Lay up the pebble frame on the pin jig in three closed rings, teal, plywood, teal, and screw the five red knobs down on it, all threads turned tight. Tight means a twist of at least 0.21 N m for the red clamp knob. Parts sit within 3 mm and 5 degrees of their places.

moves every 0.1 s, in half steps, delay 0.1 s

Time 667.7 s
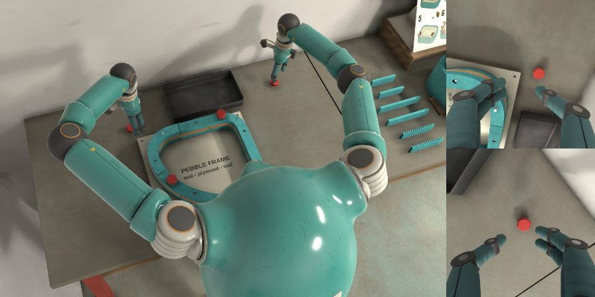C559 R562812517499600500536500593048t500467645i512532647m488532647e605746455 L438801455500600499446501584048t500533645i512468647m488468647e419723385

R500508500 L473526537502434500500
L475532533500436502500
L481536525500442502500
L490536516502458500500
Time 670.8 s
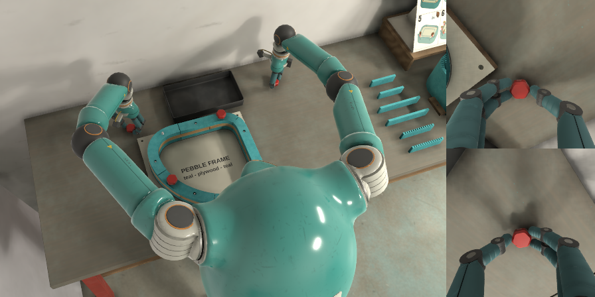C559 R560825519499600500533500594026t500478646i512520647m488522647e598752455 L432824464500600500406500533027t500523646i512478647m488479647e427738395

Rt500506498i500495498m500496499 Lt500501500i500505500
Rt500514494i500489495m500491496 Lt500491497i500505498m500508497
Rt500522490i500483493m500485494 Lt500482493i500509496m500513496
Rt500523490i500483494m500484494 Lt500482493i500509496m500513496
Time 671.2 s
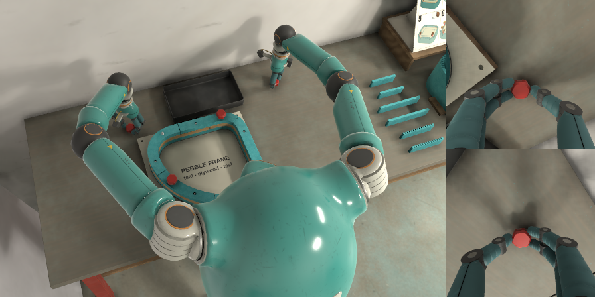C559 R560825519499600500533500594023t500479646i512519647m488520647e598752455 L432824464500600500406500533025t500523646i512482647m488480646e427738395

Ri500483494 Lt500484494m500513496
R500486500t500521491 L500488500i500510497
R500462500 L500466500
R498432488500486500500 L504440498500492500500m500514496
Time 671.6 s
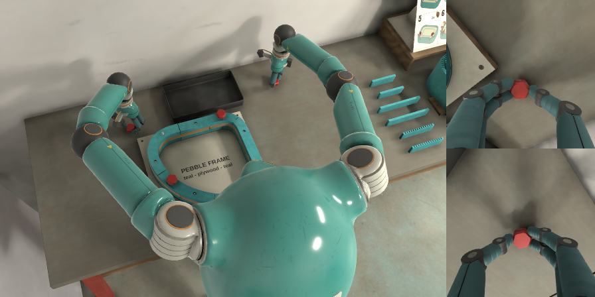C559 R560824519499600500533500594022t500481645i512519647m488520646e598752455 L432823464500600500406500533022t500521645i512481646m488481646e427737395

R495412468500460500500 L510418496500474500500
R488410444500444500500 L522410489500460500500
R482428419500438498500 L543416479500456500500e492434484
R479450401498436498500 L563436470498454500500t500484494i500511496m500515495
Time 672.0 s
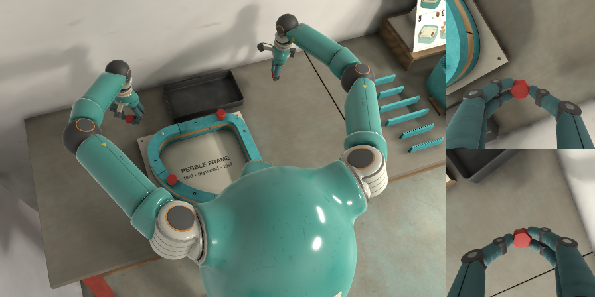C559 R559807512499600501508499600022t500481645i512519647m488520646e609743455 L434806463500600501401500516022t500521645i512481646m488481647e424727392

R477468389498436500500 L581462462498452498500t500482493i500513495m500516494
R475482383498436500500 L589488456500452498500t500480492i500514495m500518493
R475490381498434500500 L585504458500454500500t500479492i500515495m500519493
R473496381498434500500 L569514468500462500500
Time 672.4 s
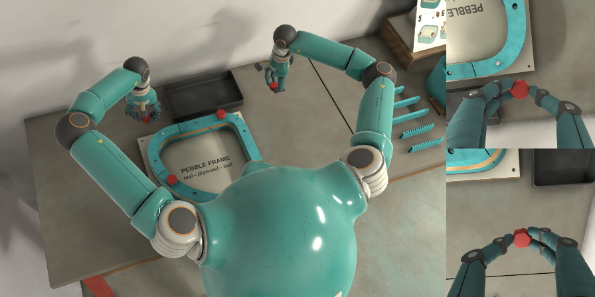C559 R554799488500600501460499592022t500481645i512519647m488520646e621739452 L451797455500600500402500481022t500520645i512481646m488481647e424717389

R473500381498434500500 L543522481498476498500
R473502381498434498500 L518522490498488498500t500481493i500513495m500517494
R471502379498436498500 L506512496t500486495i500510497m500514495
R471504379498436500500
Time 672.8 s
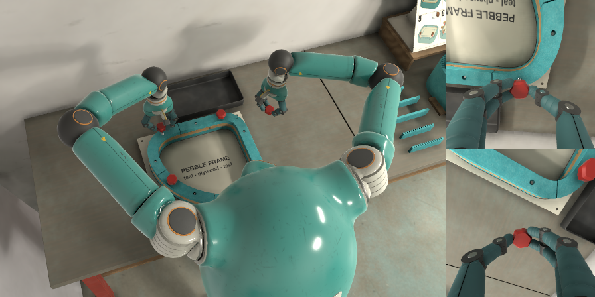C559 R549798462500600501421499561022t500481645i512519647m488520646e624738451 L461801450499600500408499461022t500520645i512482646m488481647e426717391

R473506381498434500500
R473508383498436500500
R475510391498440500500
R478514409498452498500
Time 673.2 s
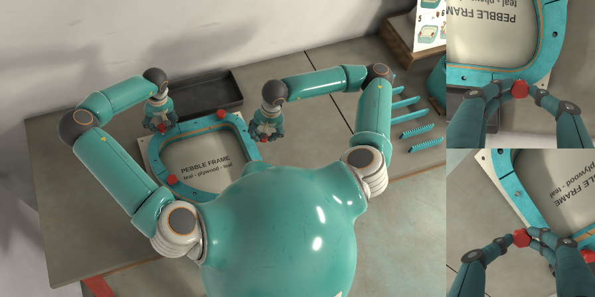C559 R544799435499600501401499516022t500481645i512519647m488520646e618741453 L462801450500600500408500461022t500521645i512481646m488481647e426717391

R486520442498470498500
R493520470498486500500
R498510488 L500500500
hold
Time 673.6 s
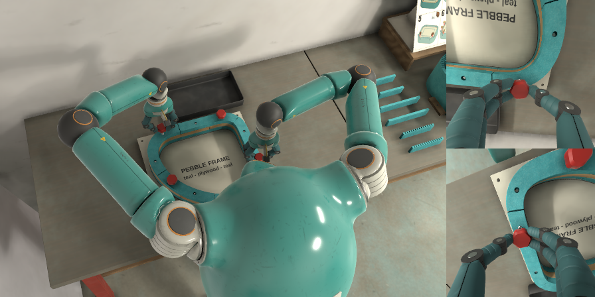C559 R541802421500600501400500490022t500481645i512519647m488520646e608745455 L462801450500600500408500461022t500521645i512481646m488481647e426717391

hold
R502502500500486500500 L500502500502488500500
R504506500500472500500 L500504500502478500500
R504508500500468500500 L500504498500474500500
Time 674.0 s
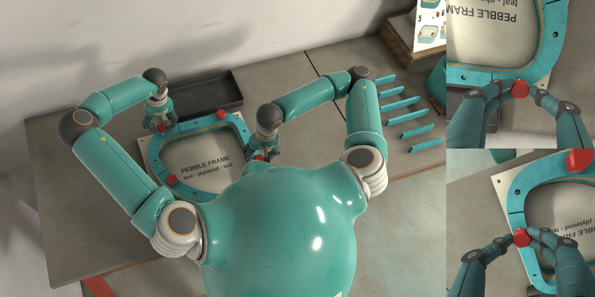C559 R541803421500600500401500486022t500481645i512519647m488520646e609746455 L462802450500600500409500458022t500521645i512481646m488481647e425717391

R502506498500470500500 L500504498500474500500
R502508498500480500500 L502504500500474500500
R500510500 L500504500500476500500
R500510502 L500508500500486500500
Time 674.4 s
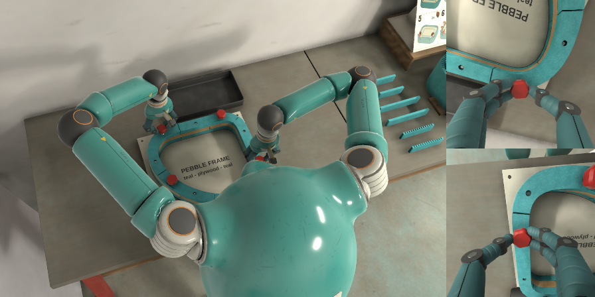C559 R542805420499600500406500466022t500481645i512519647m488520646e609746455 L462803450500600500419500441022t500521645i512481646m488481647e426717391

R500506500 L500510500
R500504500 L500510500
L500508500
hold
